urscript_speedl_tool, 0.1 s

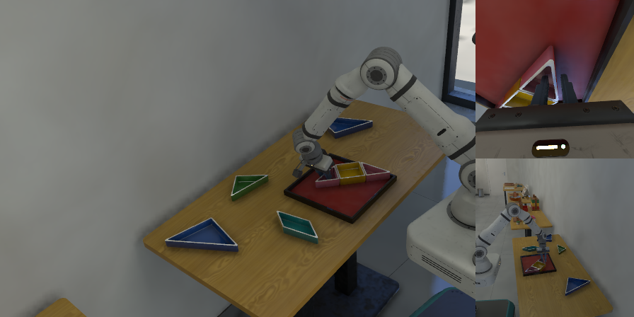R 166 1092 1512, 32 89 32, -73 1 69, 20. Base. Camera 1127, -8 54 84, 99 14 0

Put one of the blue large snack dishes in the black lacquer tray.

speedl(in_tool([-0.024, 0.001, -0.043, -0.07, 0.01, 0.04]), a=5)
rq_move(208)
set_base([0.000, 0.000, 0.00])
